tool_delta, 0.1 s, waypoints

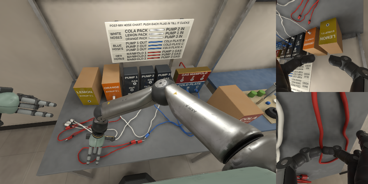R -252 720 198, -31 93 -22, 12 -19 -97, 0, tips 0 -10 129, 23 77 146, 0 7 132, -23 78 145. L -439 404 306, 31 74 59, -89 0 47, 25, tips 0 22 129, 23 -101 130, 0 -21 130, -23 -101 131. Base. Camera 737, 0 74 67, 100 0 0

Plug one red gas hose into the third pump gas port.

R500498513501500501500t500521483i500500500m500467468r500498500 L499499500500500500501t500501500i500499499m500500500r500497497 B500499500
